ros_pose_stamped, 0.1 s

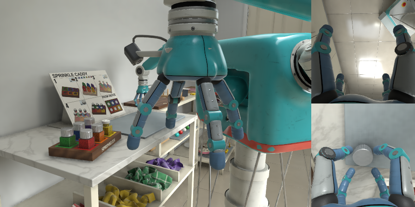R 196 -778 52, -1 1 -100, 99 13 -1, 54, tips 0 -34 123, 33 0 123, 0 33 123, -33 0 123. L 393 371 236, 0 0 -100, 0 -100 0, 126, tips 0 73 123, 73 0 123, 0 -73 123, -73 0 123. Base. Camera 515 646 335, -27 -95 -18, -96 27 1
right_pose: {position: {x: 0.1962, y: -0.7778, z: 0.0521}, orientation: {x: -0.659, y: -0.752, z: -0.001, w: 0.008}}
right_gripper: {position: 0.0538}
right_thumb: {thumb_x: 0.0000, thumb_y: -0.0339, thumb_z: 0.1229}
right_index: {index_x: 0.0333, index_y: 0.0000, index_z: 0.1229}
right_middle: {middle_x: 0.0000, middle_y: 0.0333, middle_z: 0.1228}
right_ring: {ring_x: -0.0330, ring_y: 0.0000, ring_z: 0.1225}
left_pose: {position: {x: 0.3929, y: 0.3706, z: 0.2365}, orientation: {x: 1.000, y: 0.000, z: -0.001, w: 0.000}}
left_gripper: {position: 0.1261}
left_thumb: {thumb_x: 0.0000, thumb_y: 0.0727, thumb_z: 0.1231}
left_index: {index_x: 0.0728, index_y: 0.0000, index_z: 0.1231}
left_middle: {middle_x: 0.0000, middle_y: -0.0728, middle_z: 0.1231}
left_ring: {ring_x: -0.0728, ring_y: 0.0000, ring_z: 0.1231}
base: {forward: 0.0000, left: 0.0000, turn_left: 0.000}

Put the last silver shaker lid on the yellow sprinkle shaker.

right_pose: {position: {x: 0.1957, y: -0.7780, z: 0.0334}, orientation: {x: -0.659, y: -0.752, z: 0.000, w: 0.007}}
right_gripper: {position: 0.0539}
right_thumb: {thumb_x: 0.0000, thumb_y: -0.0332, thumb_z: 0.1229}
right_index: {index_x: 0.0331, index_y: 0.0000, index_z: 0.1229}
right_middle: {middle_x: 0.0000, middle_y: 0.0331, middle_z: 0.1228}
right_ring: {ring_x: -0.0327, ring_y: 0.0000, ring_z: 0.1225}
left_pose: {position: {x: 0.3928, y: 0.3710, z: 0.2364}, orientation: {x: 1.000, y: 0.000, z: 0.000, w: 0.000}}
base: {forward: 0.0000, left: -0.0001, turn_left: 0.000}
